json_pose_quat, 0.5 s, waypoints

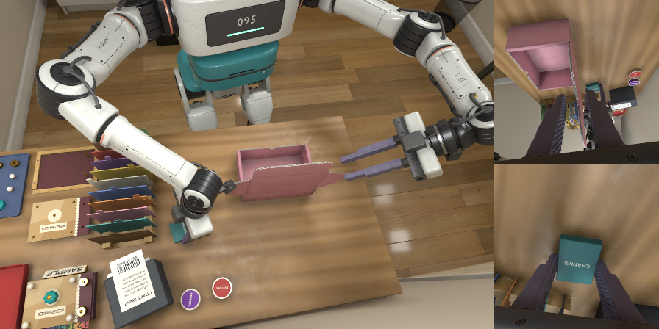R 526 -301 18, 2 -31 -95, 100 7 0, 53. L 561 105 213, -19 -72 -67, 97 -22 -3, 30. Base. Camera 709 -229 791, -36 19 -91, 34 94 6
{"right": {"position": [0.526, -0.301, 0.018], "rotation": [0.115, 0.674, 0.722, -0.107], "gripper": 0.053}, "left": {"position": [0.561, 0.105, 0.213], "rotation": [0.243, 0.710, 0.574, -0.327], "gripper": 0.030}, "base": [0.000, 0.000, 0.000]}

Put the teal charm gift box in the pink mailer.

{"right": {"position": [0.503, -0.275, 0.095], "rotation": [0.120, 0.642, 0.751, -0.101], "gripper": 0.051}, "left": {"position": [0.561, 0.106, 0.213]}}
